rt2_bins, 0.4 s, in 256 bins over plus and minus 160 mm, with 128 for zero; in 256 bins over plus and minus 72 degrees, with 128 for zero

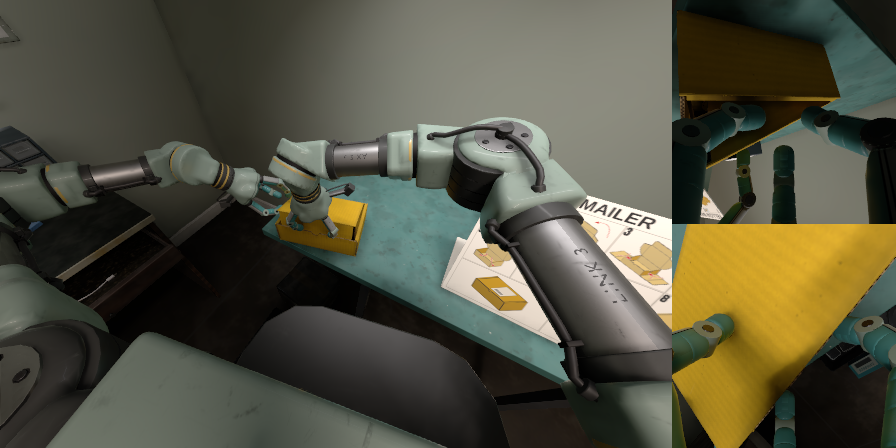R 464 189 95, 31 1 -95, -95 -3 -31, 82, tips 0 -50 146, 41 26 146, -42 25 146. L 505 316 106, 49 -53 -70, 60 78 -17, 32, tips 0 24 146, 21 -12 147, -21 -12 147. Base. Head 17 49. Camera 99 27 541, 63 19 -75, 30 -96 0

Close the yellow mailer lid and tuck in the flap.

0 125 128 126 127 138 128 106 128 128 128 129 128 128 127 128 128 158 144 153 137 104 108 228 128 125 127 124 130 126 132 130 126 128 128 128 128 128
